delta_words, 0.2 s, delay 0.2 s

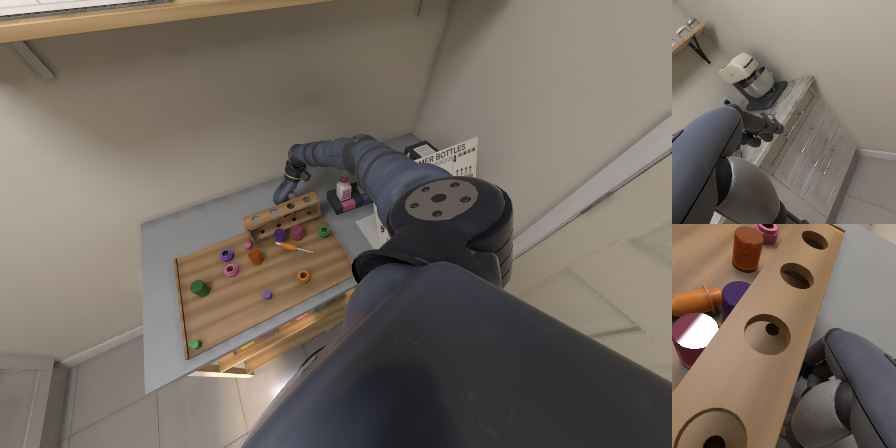R -168 677 521, 21 96 -19, -88 11 -46, 6, tips 15 32 123, 16 61 124, 7 44 64, -10 41 57, -21 40 52. L -553 316 -188, -33 94 10, 90 34 -26, 96, tips 15 12 123, 21 -106 124, 4 -106 125, -13 -107 122, -28 -104 102. Base. Head -54 55. Camera 702, 0 82 57, 100 0 0

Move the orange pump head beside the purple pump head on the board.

R left 3 up 1 away 4 close 6t501508498i501493498m500501499r500500499l500500500 L right 0 B500500500 E500500
